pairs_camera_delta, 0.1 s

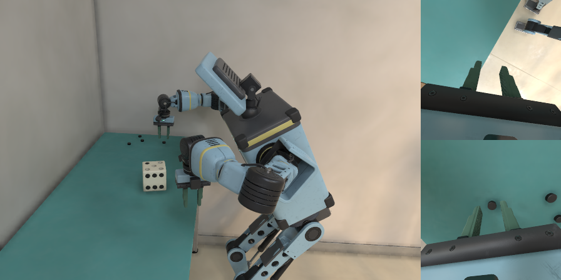R -267 -20 1922, -6 92 38, -100 -6 -1, 36. L -61 213 1142, -4 92 39, 97 -6 25, 36. Base. Camera 786, 5 -92 -39

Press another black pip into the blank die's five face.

R: position x=+0 y=+3 z=+11 rotation rx=+0.2 ry=-0.1 rz=+0.2 | L: position x=+0 y=+0 z=+0
